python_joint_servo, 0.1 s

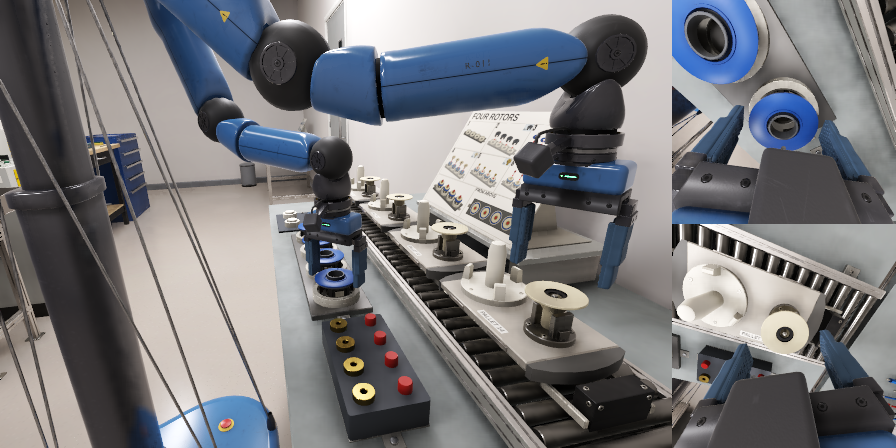R joints 23 40 55 0 -95 -54, 615 -443 138, 0 0 -100, 51 -86 0, 84. L joints -50 22 63 0 -85 95, 395 -155 14, 1 0 -100, 71 -70 0, 94. Torso joints 845. Base. Camera 282 -776 322, 17 93 -31, 98 -19 -3
right.servo_j([0.404, 0.699, 0.967, 0.003, -1.664, -0.939])
right.gripper.move(0.084)
left.servo_j([-0.870, 0.390, 1.098, -0.006, -1.485, 1.663])
left.gripper.move(0.094)
torso.move(0.845)
base.move(0.000, 0.000, 0.000)

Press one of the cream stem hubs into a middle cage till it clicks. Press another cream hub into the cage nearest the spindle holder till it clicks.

left.servo_j([-0.870, 0.388, 1.112, -0.006, -1.496, 1.663])
